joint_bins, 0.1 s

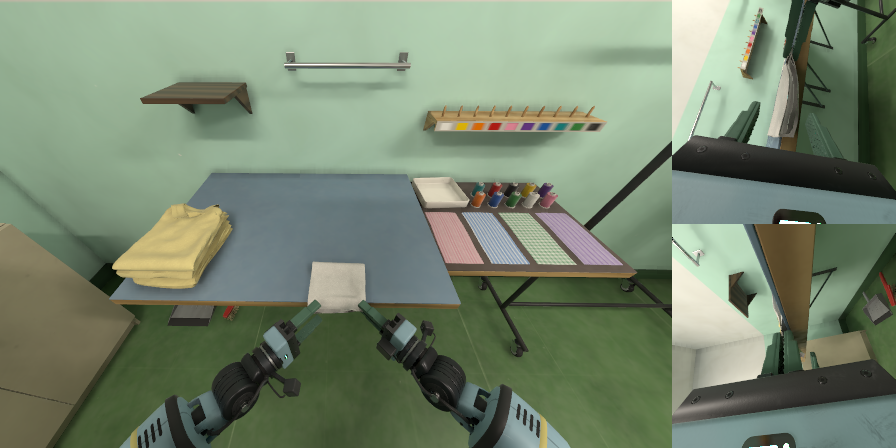R joints 25 33 -43 108 -135 -7 69, 453 -68 7, 73 68 1, 0 1 -100, 3. L joints 21 30 -41 109 -143 -3 73, 439 50 3, 73 -69 -1, -2 0 -100, 65. Torso joints 420. Base. Head 0 43. Camera 190 0 533, 73 0 -68, 0 -100 0

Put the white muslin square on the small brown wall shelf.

128 128 128 128 128 128 128 11 129 126 128 127 128 129 127 150 128 128 128 128 128 128
